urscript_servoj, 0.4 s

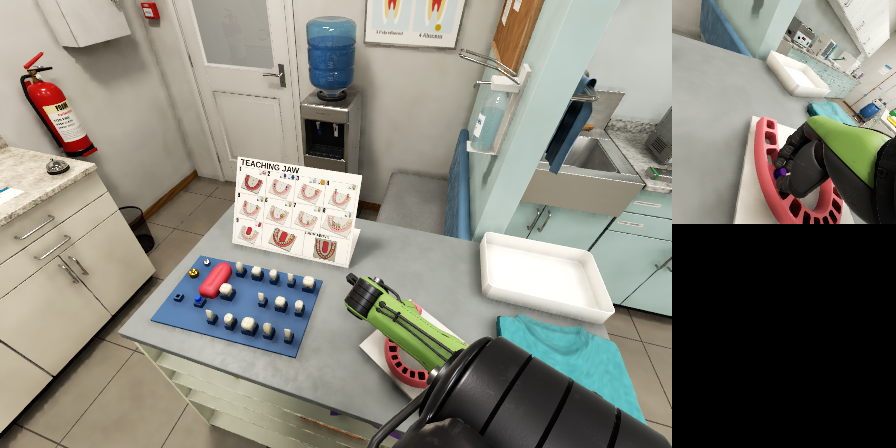R joints -8 33 100 -108 114, 312 -442 56, -1 1 -100, -41 -91 -1, 8, tips 10 33 124, 23 55 124, 6 58 125, -11 43 56. Torso joints 899. Base. Head -42 42. Camera 113 -56 781, 55 -50 -67, -67 -74 0
servoj([-0.1429, 0.5752, 1.7496, -1.8874, 1.9929])
rq_move(234)
set_thumb([0.010, 0.033, 0.124])
set_index([0.023, 0.055, 0.124])
set_middle([0.006, 0.058, 0.125])
set_ring([-0.011, 0.043, 0.056])
set_torso([0.899])
set_base([0.000, 0.000, 0.0000])
set_head([-0.7316, 0.7324])

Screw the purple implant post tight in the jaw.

servoj([-0.1415, 0.5772, 1.7541, -1.8925, 1.9938])
rq_move(189)
set_thumb([0.014, 0.027, 0.124])
set_index([0.023, 0.065, 0.125])
set_middle([0.006, 0.067, 0.125])
set_ring([-0.010, 0.042, 0.061])
set_base([0.000, 0.000, 0.0002])
